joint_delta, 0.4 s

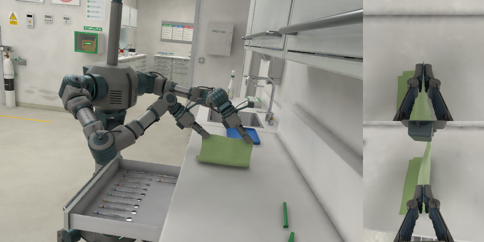R joints 65 17 -59 115 -146 80 41, 531 78 226, 63 49 -60, 61 -79 0, 2. L joints 86 25 -73 84 -141 96 77, 685 172 227, 59 30 -75, 45 -89 0, 2. Torso joints 310. Base. Camera 1145 -945 609, -57 78 -27, 79 61 9

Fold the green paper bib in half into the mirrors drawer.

R456565503472514419444501 L477413478375474443503502 B500500500
